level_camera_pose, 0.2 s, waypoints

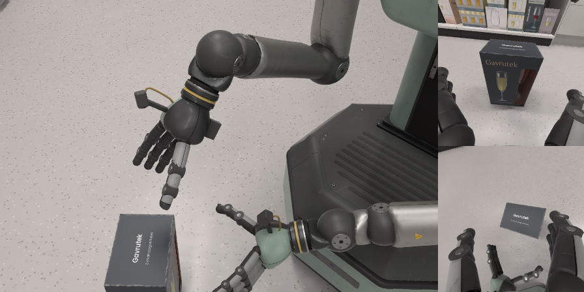R -106 564 519, -46 77 -45, -32 33 89, 126, tips 0 -75 145, 23 74 147, 0 74 147, -23 74 146. L -10 732 485, -96 28 -1, -1 0 100, 126, tips 0 101 126, 23 -101 130, 0 -100 130, -23 -101 130. Camera 982, 0 68 73, 100 0 0
R473641380454577455468533589126t500500500i500500500m500500500r500500500 L497683371404528499499500600126t500500500i500500500m500500500r500500500

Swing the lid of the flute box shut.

done
